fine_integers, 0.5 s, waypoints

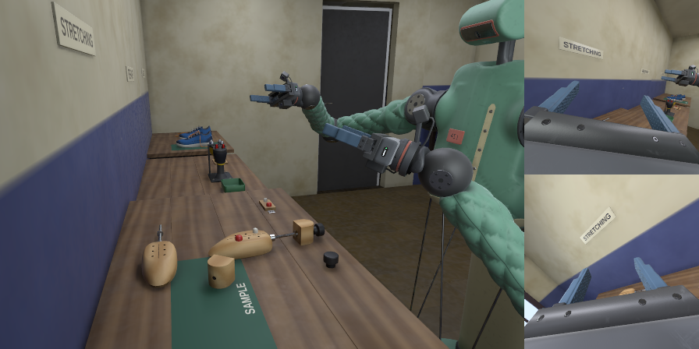R 668 -354 411, 96 28 10, 29 -87 -40, 78. L 672 151 354, 61 -73 30, -73 -67 -15, 110. Base. Camera 1052 787 460, -31 -91 -26, -95 32 -1
66845,-35388,41128,-18159,1223,-18947,7800,67183,15098,35410,13828,-7849,20205,11000,0,0,0

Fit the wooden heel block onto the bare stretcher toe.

74174,-19638,39453,-13181,1382,-15571,7800,74311,10756,36002,11869,-6033,25119,11000,1,3,6
